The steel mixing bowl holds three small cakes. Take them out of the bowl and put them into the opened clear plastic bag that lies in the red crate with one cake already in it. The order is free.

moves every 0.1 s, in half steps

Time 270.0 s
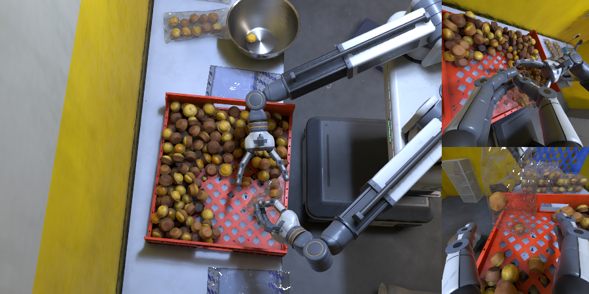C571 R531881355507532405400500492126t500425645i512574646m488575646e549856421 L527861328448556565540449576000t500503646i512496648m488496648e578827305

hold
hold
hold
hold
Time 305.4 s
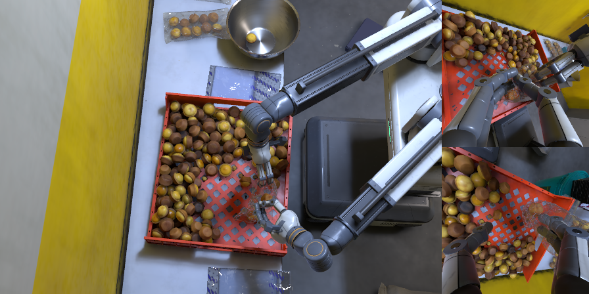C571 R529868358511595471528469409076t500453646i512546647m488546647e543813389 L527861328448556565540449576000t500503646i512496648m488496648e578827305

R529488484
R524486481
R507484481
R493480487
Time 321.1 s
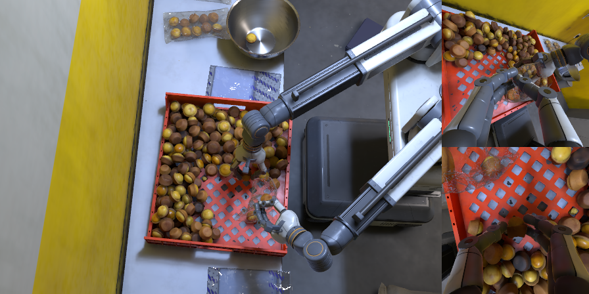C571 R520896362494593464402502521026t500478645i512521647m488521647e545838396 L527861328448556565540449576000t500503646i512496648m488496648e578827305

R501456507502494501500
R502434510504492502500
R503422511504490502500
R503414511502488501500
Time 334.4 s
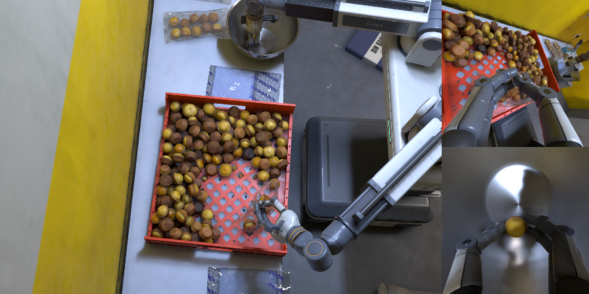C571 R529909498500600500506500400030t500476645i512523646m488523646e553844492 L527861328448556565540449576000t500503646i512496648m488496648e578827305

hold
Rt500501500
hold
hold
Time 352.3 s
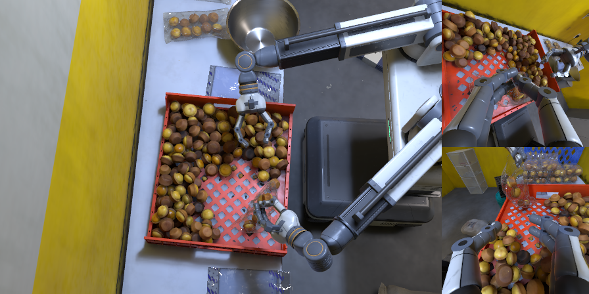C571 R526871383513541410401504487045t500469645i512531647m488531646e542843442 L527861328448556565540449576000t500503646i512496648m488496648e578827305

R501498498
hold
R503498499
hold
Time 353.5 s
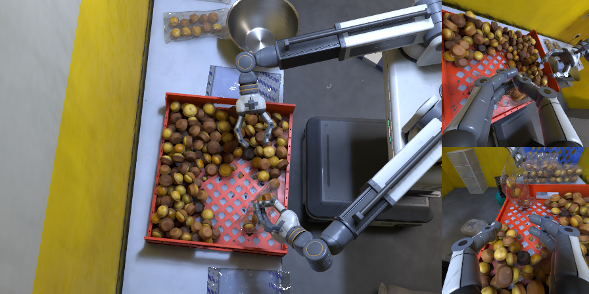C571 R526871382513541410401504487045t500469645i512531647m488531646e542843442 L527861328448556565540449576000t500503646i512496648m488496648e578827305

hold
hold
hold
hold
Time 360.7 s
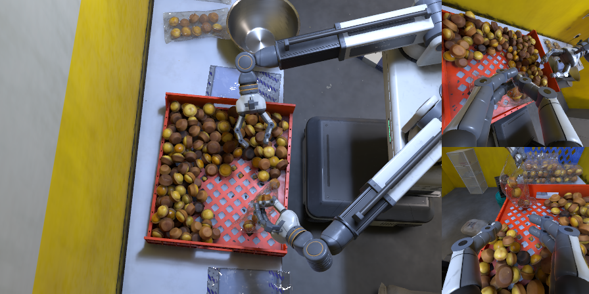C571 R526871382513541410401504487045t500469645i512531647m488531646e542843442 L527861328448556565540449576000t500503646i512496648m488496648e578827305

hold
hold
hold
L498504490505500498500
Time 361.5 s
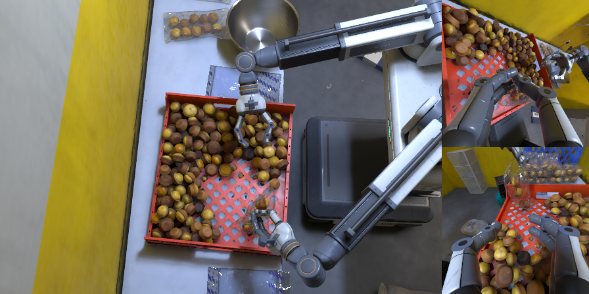C571 R526871382513541410401504487045t500469645i512531647m488531646e542843442 L524864321451550572537437569000t500503646i512496648m488496648e573831296

L485500460521500491500
L486502461521500491500
L486502461523500491500
L485500463520500492500
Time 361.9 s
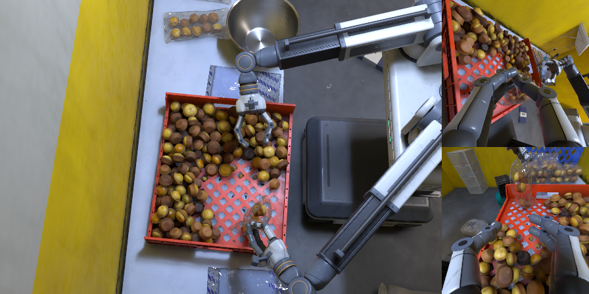C571 R526871382513541410401504487045t500469645i512531647m488531646e542843442 L521864314454542578533426559000t500503646i512496648m488496648e567836284

L487500468517500493500
L493498483511500497500
hold
hold
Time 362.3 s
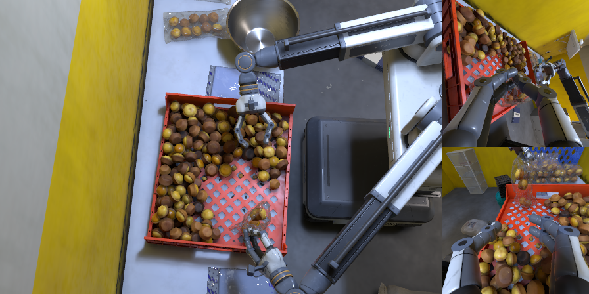C571 R526871382513541410401504487045t500469645i512531647m488531646e542843442 L520864309455537582530420552000t500503646i512495648m488496648e564839278

hold
hold
hold
hold
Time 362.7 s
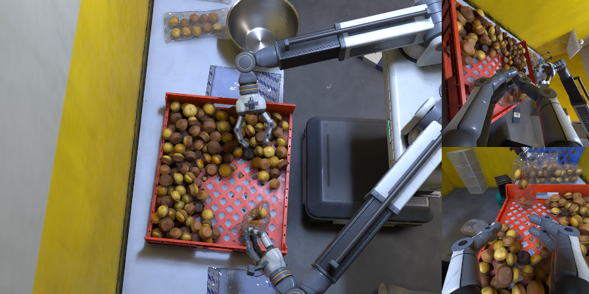C571 R526871382513541410401504487045t500469645i512531647m488531646e542843442 L520864309455537582530420552000t500503646i512495648m488496648e564839278

hold
hold
hold
hold
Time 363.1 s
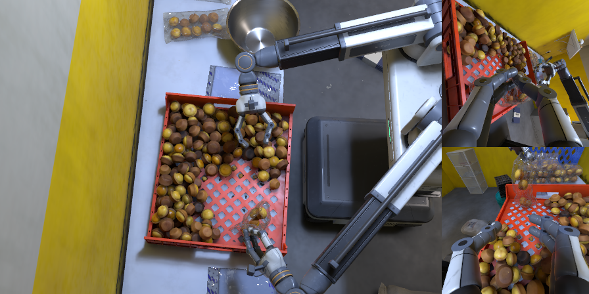C571 R526871382513541410401504487045t500469645i512531647m488531646e542843442 L519864309455537582530421553000t500503646i512495648m488496648e564839278

hold
hold
hold
hold
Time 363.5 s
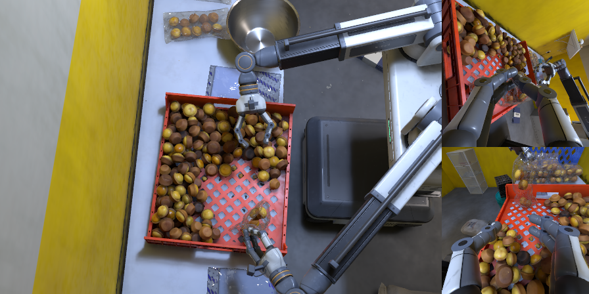C571 R526871382513541410401504487045t500469645i512531647m488531646e542843442 L519864309455537582530421553000t500503646i512495648m488496648e564839278

hold
hold
hold
hold
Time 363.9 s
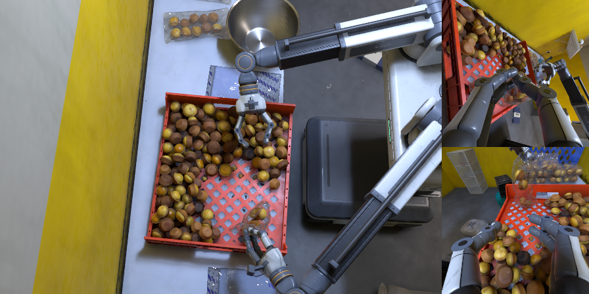C571 R526871382513541410401504487045t500469645i512531647m488531646e542843442 L519864309455537582530421553000t500503646i512495648m488496648e564839278

hold
hold
hold
hold
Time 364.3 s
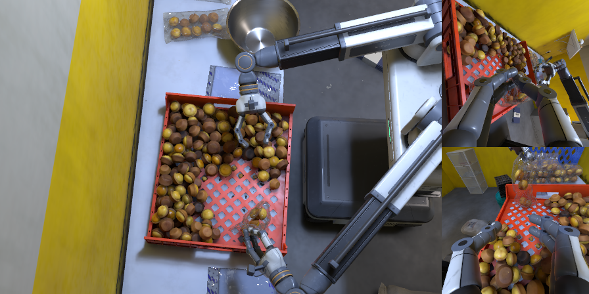C571 R526871382513541410401504487045t500469645i512531647m488531646e542843442 L519864309455537582530421553000t500503646i512495648m488496648e564839278

hold
hold
hold
hold
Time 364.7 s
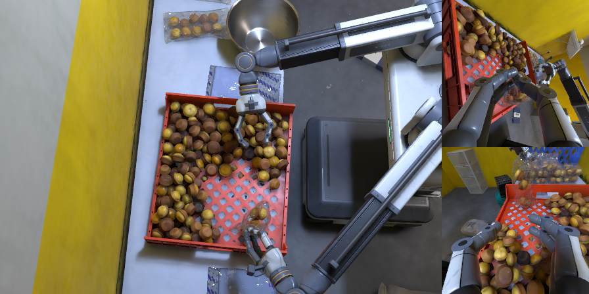C571 R526871382513541410401504487045t500469645i512531647m488531646e542843442 L519864309455537582530421553000t500503646i512495648m488496648e564839278

hold
hold
hold
hold
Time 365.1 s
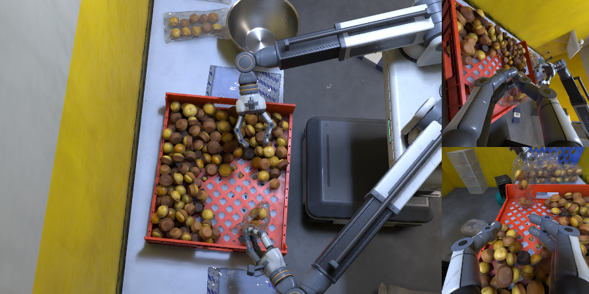C571 R526871382513541410401504487045t500469645i512531647m488531646e542843442 L519864309455537582530421553000t500503646i512495648m488496648e564839278

hold
hold
hold
hold
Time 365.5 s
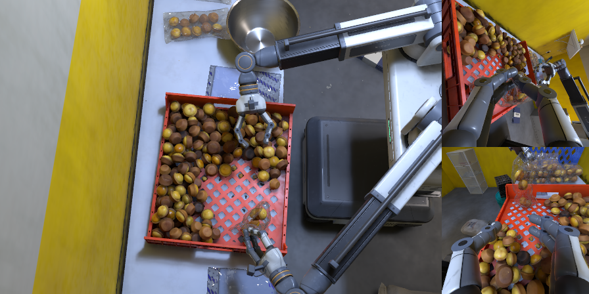C571 R526871382513541410401504487045t500469645i512531647m488531646e542843442 L519864309455537582530421553000t500503646i512495648m488496648e564839278

hold
hold
hold
hold
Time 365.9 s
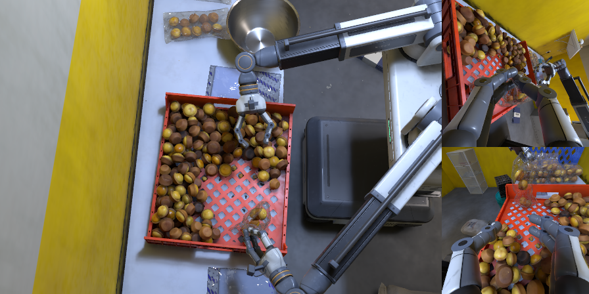C571 R526871382513541410401504487045t500469645i512531647m488531646e542843442 L519864309455537582530421553000t500503646i512495648m488496648e564839278

hold
hold
hold
hold
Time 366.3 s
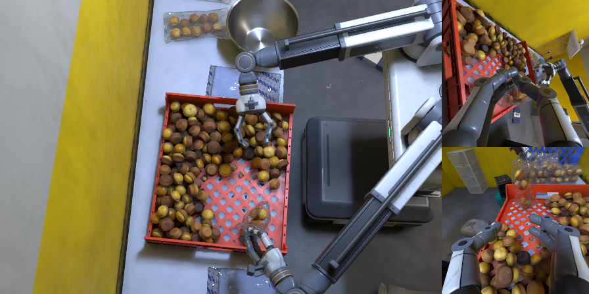C571 R526871382513541410401504487045t500469645i512531647m488531646e542843442 L519864309455537582530421553000t500503646i512495648m488496648e564839278

hold
hold
hold
hold
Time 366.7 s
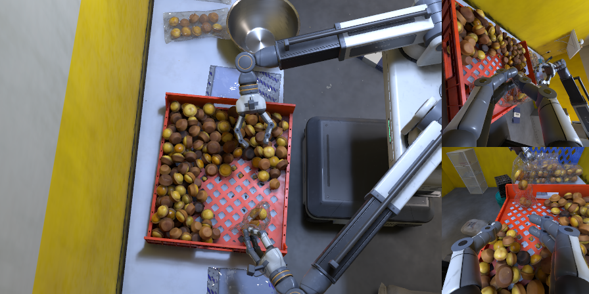C571 R526871382513541410401504487045t500469645i512531647m488531646e542843442 L519864309455537582530421553000t500503646i512495648m488496648e564839278

hold
hold
hold
hold
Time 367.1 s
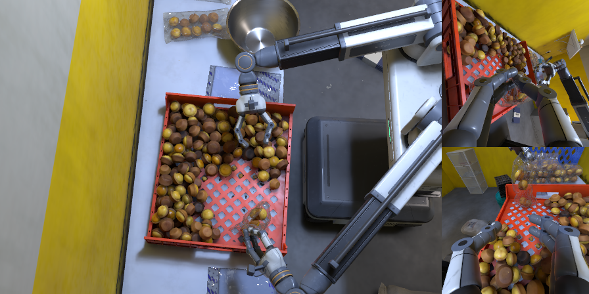C571 R526871382513541410401504487045t500469645i512531647m488531646e542843442 L519864309455537582530421553000t500503646i512495648m488496648e564839278

hold
hold
hold
hold
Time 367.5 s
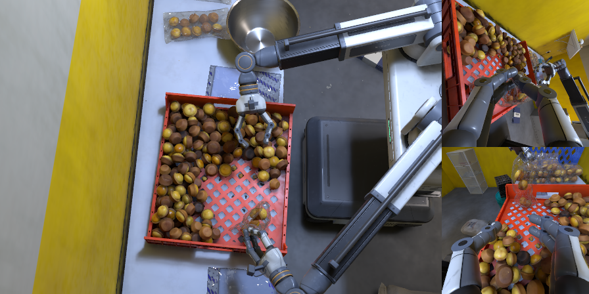C571 R526871382513541410401504487045t500469645i512531647m488531646e542843442 L519864309455537582530421553000t500503646i512495648m488496648e564839278

hold
hold
hold
hold
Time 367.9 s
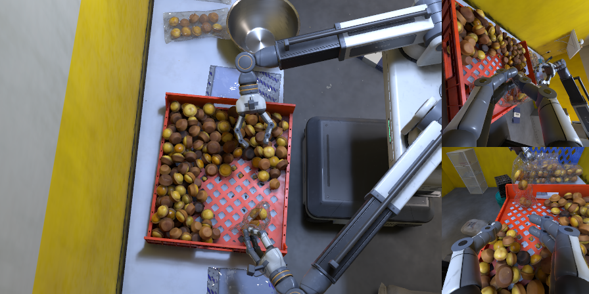C571 R526871382513541410401504487045t500469645i512531647m488531646e542843442 L519864309455537582530421553000t500503646i512495648m488496648e564839278

hold
hold
hold
hold
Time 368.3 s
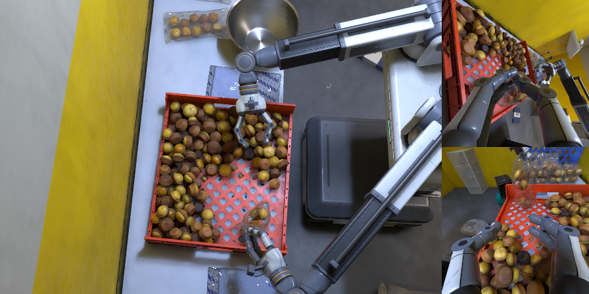C571 R526871382513541410401504487045t500469645i512531647m488531646e542843442 L519864309455537582530421553000t500503646i512495648m488496648e564839278

hold
hold
hold
hold
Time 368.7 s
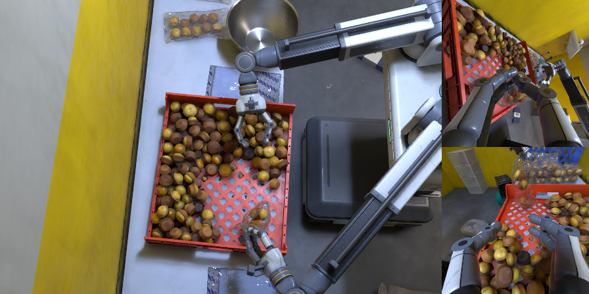C571 R526871382513541410401504487045t500469645i512531647m488531646e542843442 L519864309455537582530421553000t500503646i512495648m488496648e564839278

hold
hold
hold
hold
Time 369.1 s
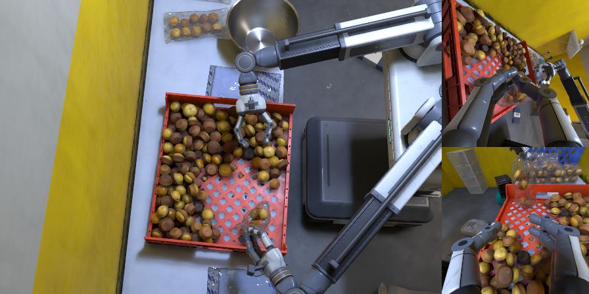C571 R526871382513541410401504487045t500469645i512531647m488531646e542843442 L519864309455537582530421553000t500503646i512495648m488496648e564839278

hold
hold
hold
hold
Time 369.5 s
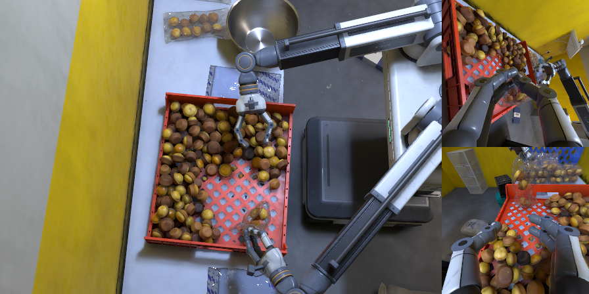C571 R526871382513541410401504487045t500469645i512531647m488531646e542843442 L519864309455537582530421553000t500503646i512495648m488496648e564839278

hold
hold
hold
hold
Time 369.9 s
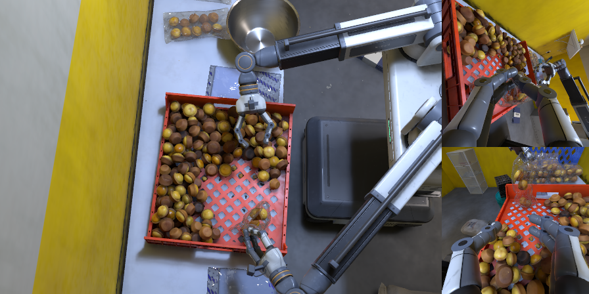C571 R526871382513541410401504487045t500469645i512531647m488531646e542843442 L519864309455537582530421553000t500503646i512495648m488496648e564839278

hold
R502500488497502501500t500491500i500508500m500508500
R504504475496506500500t500483500i500517500m500517500
R505508464496508500500t500477500i500524500m500524500
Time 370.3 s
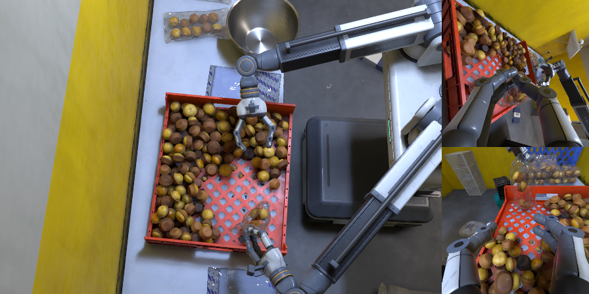C571 R526872379511539409401504490068t500457646i512542647m488542647e543844440 L519864309455537582530421553000t500503646i512495648m488496648e564839278

R505510460495508502500t500477500i500523500m500523500
R507510456495510502500
R507510456493510501500
R508512455494510499500
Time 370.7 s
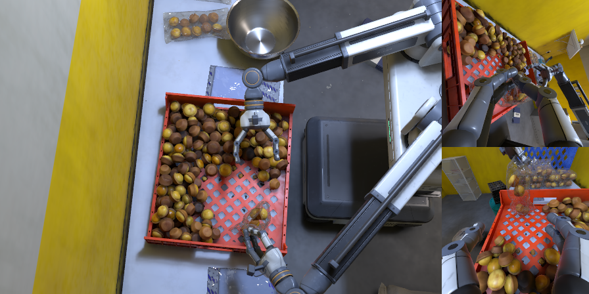C571 R527875369505535407400503496105t500438646i512560647m488560647e547848433 L520864309455537582530421553000t500503646i512495648m488496648e564839278

R505512455494510499500
R505510455495510502500
R505510455495510502500
R506510454495510502500
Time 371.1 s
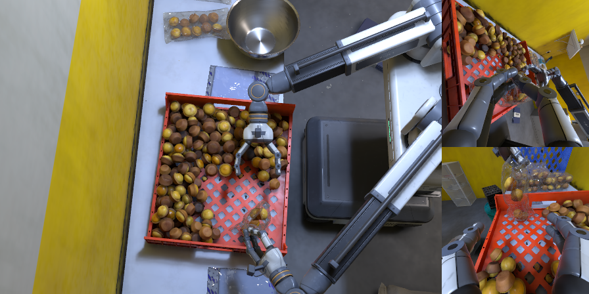C571 R527878359498532405400503503105t500438646i512560647m488561647e551853426 L520864309455537582530421553000t500503646i512495648m488496648e564839278

R504510454495508502500
R504510454496508500500
R504512454496506500500
R503512456496506500500
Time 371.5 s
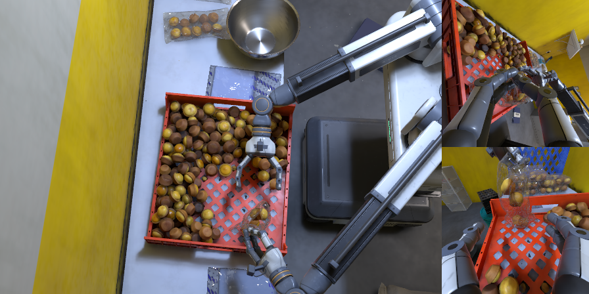C571 R527880350494529405400503508105t500438646i512560647m488561647e554857418 L520864309455537582530421553000t500503646i512495648m488496648e564839278

R501510455
R501510455497504501500
R499512454
R498512456
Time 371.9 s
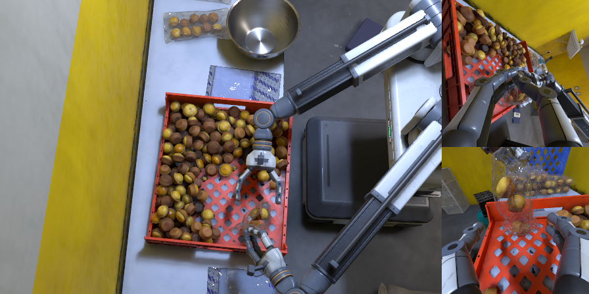C571 R527884339491527404401503510105t500438646i512560647m488561647e554860409 L520864309455537582530421553000t500503646i512495648m488496648e564839278

R496510455
R498510456
R498510456
R497510458
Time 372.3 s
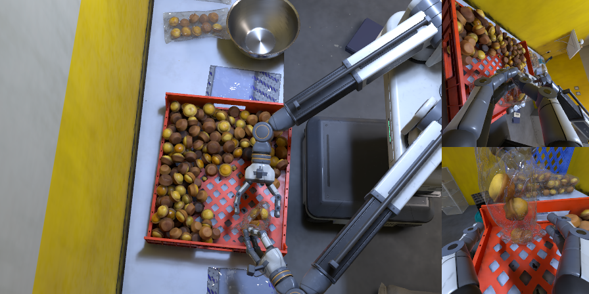C571 R526886329491527404401503510105t500438646i512560647m488561647e553863401 L520864309455537582530421553000t500503646i512495648m488496648e564839278

R498508461
R500506470
R499502479
R500500491
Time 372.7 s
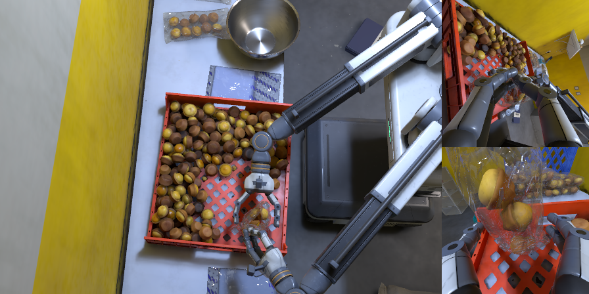C571 R525888323491527404401503510105t500438646i512560647m488561647e552865394 L520864309455537582530421552000t500503646i512495648m488496648e564839278

R501498498
hold
hold
hold
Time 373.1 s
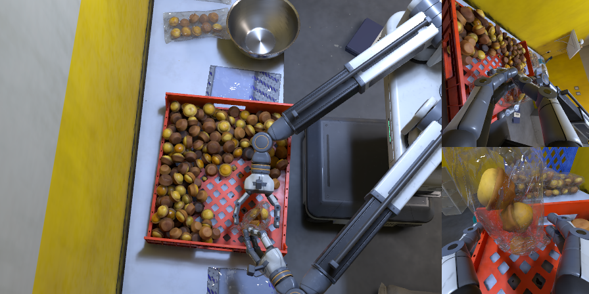C571 R525888323491527404401503510105t500438646i512560647m488561647e552865394 L520864309455537582530421552000t500503646i512495648m488496648e564839278

hold
R501496503
R500496504
hold
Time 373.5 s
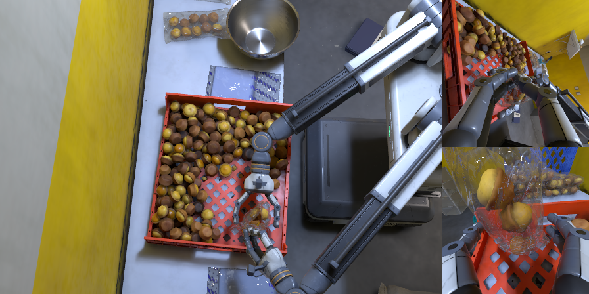C571 R525888323491527404401503510105t500438646i512560647m488561647e552865394 L520864309455537582530421552000t500503646i512495648m488496648e564839278

hold
R502496501
hold
hold
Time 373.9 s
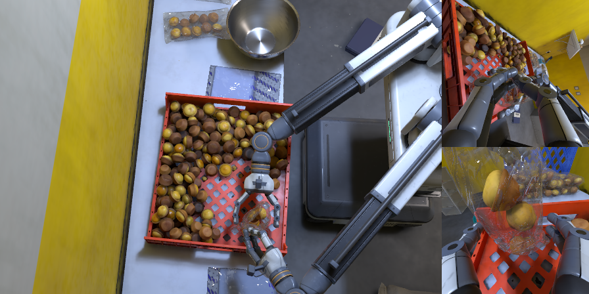C571 R525888323491527404401503510105t500438646i512560647m488561647e551865394 L519864309455537582530421552000t500503646i512495648m488496648e564839278

hold
hold
hold
hold
